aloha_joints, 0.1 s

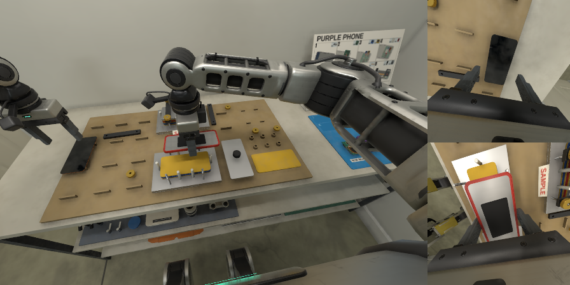R joints 80 14 -83 91 80 -95 -13, 426 -1 123, 0 0 -100, 100 0 0, 74. L joints 78 55 -79 72 83 -89 17, 516 388 109, 0 0 -100, -1 100 0, 79. Torso joints 367. Base. Head -10 50. Camera 116 -13 476, 63 -11 -76, -17 -99 0
[1.364, 0.956, -1.386, 1.260, 1.456, -1.547, 0.300, 0.72, 1.399, 0.243, -1.455, 1.594, 1.404, -1.652, -0.234, 0.68, 0.367, 0.000, 0.000, 0.000, -0.169, 0.871]

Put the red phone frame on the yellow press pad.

[1.366, 0.955, -1.386, 1.261, 1.457, -1.549, 0.302, 0.72, 1.379, 0.186, -1.486, 1.602, 1.382, -1.630, -0.173, 0.63, 0.366, 0.000, 0.000, 0.000, -0.169, 0.871]
